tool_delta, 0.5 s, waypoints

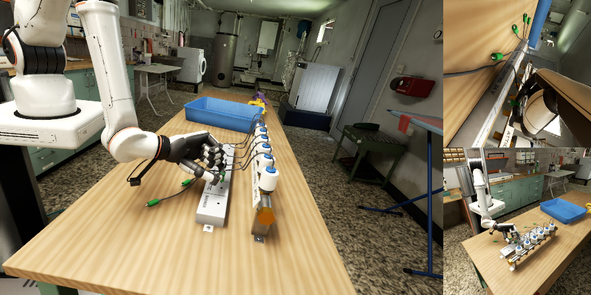R 53 340 543, 90 38 -21, 23 -1 97, 1, tips 24 50 154, 26 80 157, 9 65 88, -14 62 79, -31 59 72. Base. Camera 421, 5 42 91, 99 -12 0

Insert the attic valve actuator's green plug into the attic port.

R519500512500500501499t502508497i501492496m500500500r499499500l501500500 B500500500
